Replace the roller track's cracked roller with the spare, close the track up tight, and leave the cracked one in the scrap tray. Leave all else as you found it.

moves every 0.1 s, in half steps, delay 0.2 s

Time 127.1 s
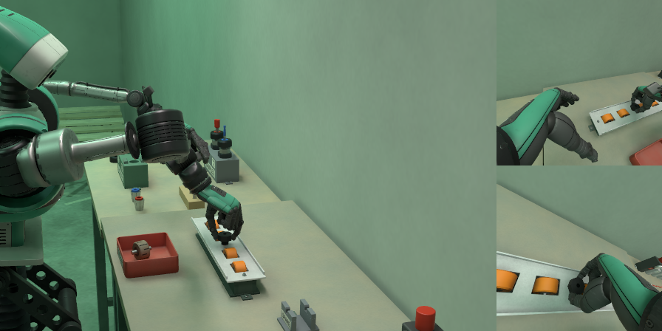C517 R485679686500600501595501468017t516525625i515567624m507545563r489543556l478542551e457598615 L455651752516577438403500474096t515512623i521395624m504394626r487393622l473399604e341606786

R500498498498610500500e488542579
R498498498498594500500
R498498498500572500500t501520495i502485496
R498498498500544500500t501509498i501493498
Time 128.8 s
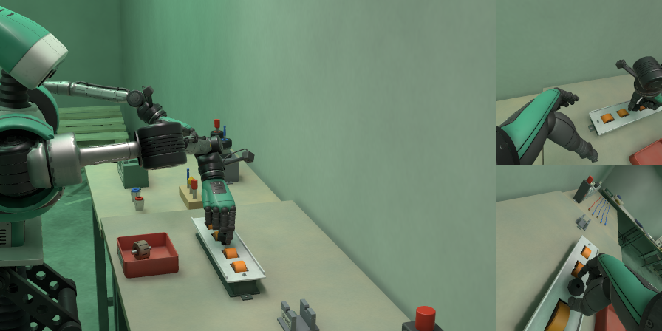C517 R486679686500600500543500410027t515517625i515576626m507544573r490541563l479539557e455604630 L455651752516577438403500474096t515512623i521395624m504394626r487393622l473399604e341606786

R498498498500388500500
R500500500500388500500r500499501e504466410
R500502500502388502500
R500500500502388502500e497484406
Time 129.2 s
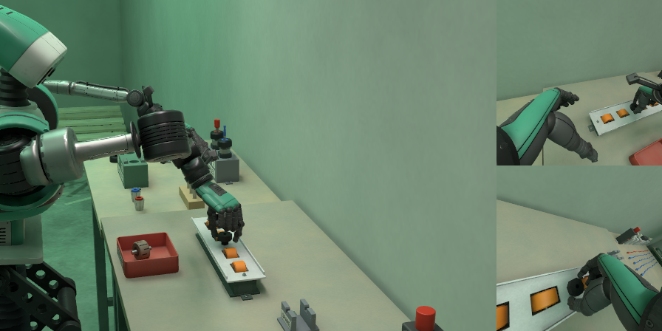C517 R486679686500600500595500470027t515517624i515576626m507543574r490541566l478539559e457597613 L455651751516577438403500474096t515512623i521395624m504394626r487393622l473399604e341606786

R502498498502388500500
R500498498502390500500e487490429
R500498498502404500500e487480457
R504498500502426500500
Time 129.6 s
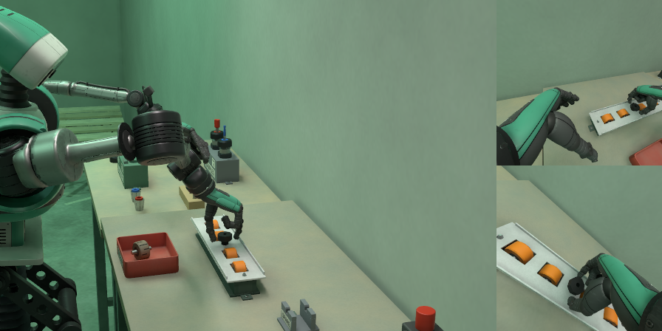C517 R485679686499600499587501550027t515517624i515576626m507543574r490540566l478539559e455594595 L455651751516577438403500474096t515512623i521395624m504394626r487393622l473399604e341606786

R504498500500440500500
R504498500500444500500
R504498500502442500500e506554474
R502500500502440500500e508588466
